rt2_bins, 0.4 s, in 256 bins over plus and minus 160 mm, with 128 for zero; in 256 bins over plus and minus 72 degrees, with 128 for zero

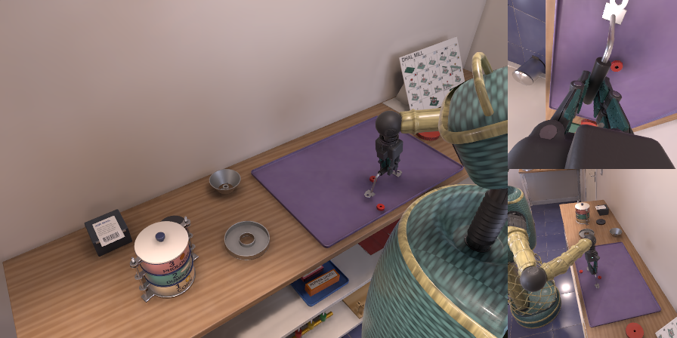R 508 -534 116, -1 -30 -95, 100 -2 0, 19. Base. Camera -46 583 1087, 59 -49 -65, -65 -76 -3

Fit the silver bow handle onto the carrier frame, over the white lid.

0 146 193 147 128 128 129 255 128 128 128
